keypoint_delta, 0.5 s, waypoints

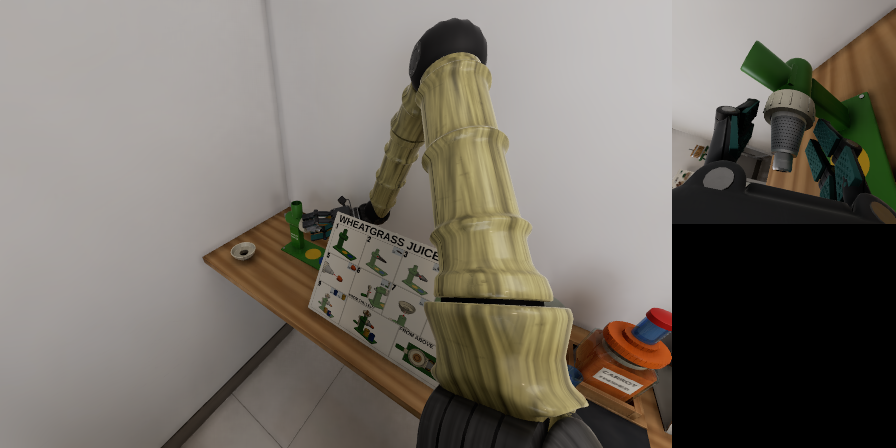R -87 503 713, -96 27 -2, 25 91 34, 72. Base. Head -39 34. Camera 636, 0 56 83, 100 0 0

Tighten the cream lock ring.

R481466477514610518564532585 E500500
